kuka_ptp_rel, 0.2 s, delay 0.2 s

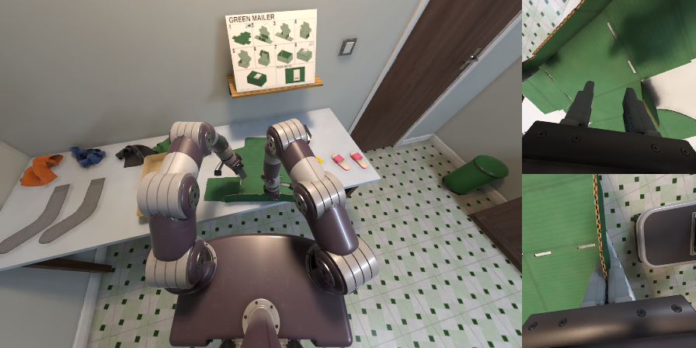R joints -24 61 5 107 -42 14 -25, 398 -76 836, 1 -17 -98, -100 -1 -1, 7. L joints -2 43 38 67 30 38 -66, 500 107 897, -3 -31 -95, 67 70 -25, 43. Torso joints 789. Base. Head 0 57. Camera 13 1 1651, 54 0 -84, 0 -100 0

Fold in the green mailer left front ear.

R: PTP_REL {A1 0.01, A2 0.02, A3 -0.02, A4 -0.01, A5 0.04, A6 0.01, A7 -0.05}
R: GRIP(0.0)
L: PTP_REL {A1 1.48, A2 -3.14, A3 2.47, A4 2.56, A5 -0.66, A6 -0.36, A7 -9.16}
L: GRIP(33.1)
